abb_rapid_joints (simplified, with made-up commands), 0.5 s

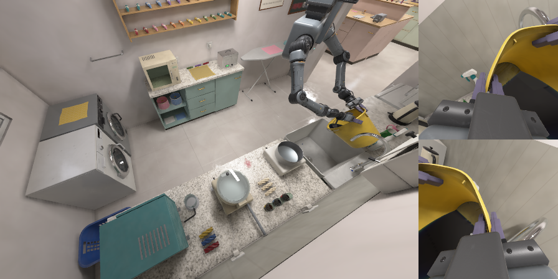R joints 33 31 -66 74 24 -5 9, 690 -145 1162, 93 34 -12, 33 -67 66, 15. L joints 55 18 -105 63 38 -18 31, 695 15 1163, 90 -42 -11, -38 -64 -67, 15. Torso joints 721. Base. Camera 309 -1490 2045, -39 40 -83, 74 67 -3
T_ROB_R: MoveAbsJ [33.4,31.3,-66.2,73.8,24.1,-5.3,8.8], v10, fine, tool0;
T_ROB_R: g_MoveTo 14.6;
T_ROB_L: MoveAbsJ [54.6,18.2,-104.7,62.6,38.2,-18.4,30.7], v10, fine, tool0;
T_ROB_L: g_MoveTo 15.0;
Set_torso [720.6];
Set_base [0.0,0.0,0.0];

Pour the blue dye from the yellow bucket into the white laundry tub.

T_ROB_R: MoveAbsJ [32.3,29.9,-66.0,72.2,28.1,-2.0,8.0], v20, fine, tool0;
T_ROB_R: g_MoveTo 0.0;
T_ROB_L: MoveAbsJ [53.8,16.8,-105.9,60.4,42.7,-18.4,30.8], v20, fine, tool0;
T_ROB_L: g_MoveTo 0.4;
Set_torso [721.8];
